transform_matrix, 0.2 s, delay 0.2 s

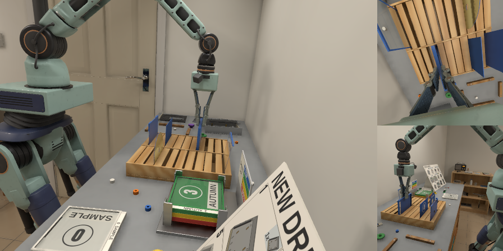R 576 98 942, 0 1 -100, -100 -2 0, 8. Base. Camera 628 -742 1178, -11 95 -29, 99 14 7
matrix: 0.017 -1.000 -0.004 0.576 -1.000 -0.017 0.006 0.098 -0.006 0.004 -1.000 0.942; gripper: 0.008
base: 0.000 0.000 0.000

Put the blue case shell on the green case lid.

matrix: 0.016 -1.000 -0.005 0.576 -1.000 -0.016 0.006 0.098 -0.007 0.004 -1.000 0.950; gripper: 0.000
